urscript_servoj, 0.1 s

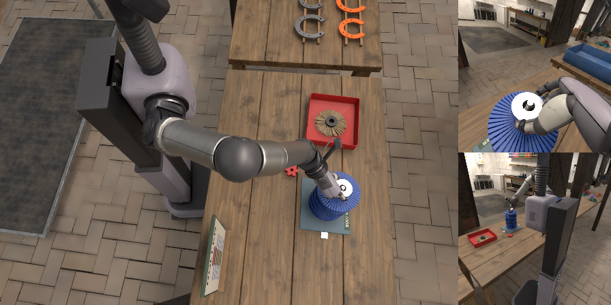R joints 134 33 13 111 53 53 0, 559 -284 246, 57 11 -82, 19 -98 0, 31, tips 13 10 105, 12 69 105, 5 37 53, -9 36 47. Torso joints 846. Base. Camera 282 -510 1141, -6 38 -92, 100 -3 -8
servoj([2.3345, 0.5684, 0.2284, 1.9372, 0.9169, 0.9241, 0.0025])
rq_move(158)
set_thumb([0.013, 0.010, 0.105])
set_index([0.012, 0.069, 0.105])
set_middle([0.005, 0.037, 0.053])
set_ring([-0.009, 0.036, 0.047])
set_torso([0.846])
set_base([0.000, 0.000, 0.0000])

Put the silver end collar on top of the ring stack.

servoj([2.3030, 0.5675, 0.2319, 1.9290, 0.8903, 0.9263, 0.0294])
rq_move(206)
set_thumb([0.014, 0.027, 0.103])
set_index([0.014, 0.052, 0.103])
set_ring([-0.009, 0.035, 0.048])
set_base([0.000, 0.000, -0.0003])
